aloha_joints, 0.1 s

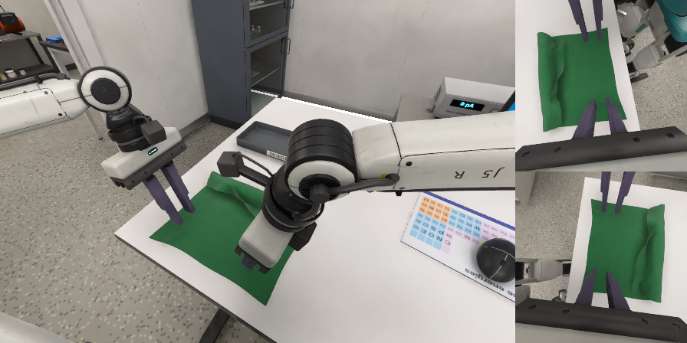R joints 107 7 -102 109 -84 60 22, 340 107 54, 6 29 -96, 98 -19 0, 24. L joints 84 75 -80 116 105 -85 -59, 375 279 54, -5 -29 -96, -98 18 -1, 24. Torso joints 280. Base. Camera 148 29 437, 70 26 -67, 34 -94 0
[1.467, 1.309, -1.396, 2.033, 1.830, -1.491, -1.035, 0.18, 1.865, 0.123, -1.779, 1.899, -1.459, 1.040, 0.382, 0.18, 0.280, 0.000, 0.000, 0.000]

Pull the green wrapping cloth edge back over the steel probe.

[1.436, 1.387, -1.426, 2.117, 1.813, -1.441, -1.044, 0.18, 1.857, 0.084, -1.805, 1.957, -1.521, 1.005, 0.491, 0.18, 0.281, 0.000, 0.000, 0.000]
